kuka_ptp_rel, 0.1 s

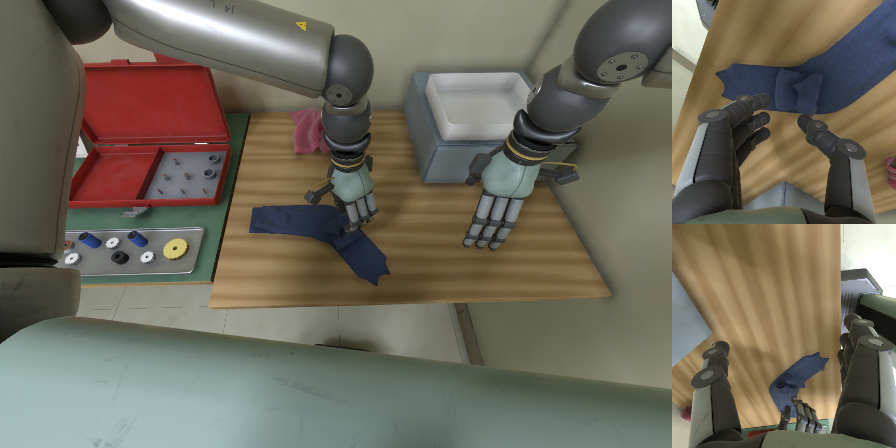R joints 127 47 -120 123 -75 19 -15, 448 -233 164, 1 1 -100, -100 3 -1, 126, tips 0 -76 145, 23 74 147, 0 73 147, -23 74 147. L joints 112 15 -113 108 -64 20 45, 449 15 103, -8 -6 -99, 74 67 -10, 31, tips 0 25 145, 23 -24 146, 0 -24 146, -23 -24 147. Torso joints 672. Base. Camera 124 8 584, 52 6 -85, 11 -99 0

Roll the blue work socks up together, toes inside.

L: PTP_REL {A1 -0.61, A2 -2.94, A3 0.72, A4 1.26, A5 -0.62, A6 -2.40, A7 4.15}
L: GRIP(31.2)
